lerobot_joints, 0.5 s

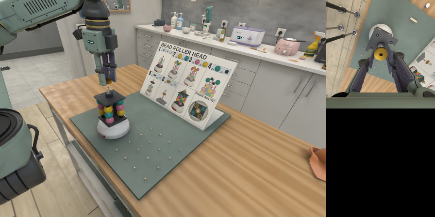R joints -79 114 52 113 51 111 -156, 548 80 238, 0 0 -100, 96 29 0, 29. Torso joints 603. Base. Camera 241 -349 470, 69 44 -57, 57 -82 6
{"j1.pos": -79.5, "j2.pos": 113.8, "j3.pos": 52.5, "j4.pos": 113.0, "j5.pos": 50.9, "j6.pos": 110.8, "j7.pos": -156.3, "grip.pos": 24, "t1.pos": 602.6, "forward.pos": 0.0, "left.pos": 0.0, "turn_left.pos": 0.0}

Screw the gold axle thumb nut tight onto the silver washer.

{"j1.pos": -81.0, "j2.pos": 113.3, "j3.pos": 54.9, "j4.pos": 116.0, "j5.pos": 51.9, "j6.pos": 107.5, "j7.pos": -155.7, "grip.pos": 17, "t1.pos": 602.7, "forward.pos": -0.1, "left.pos": 0.0, "turn_left.pos": 0.0}
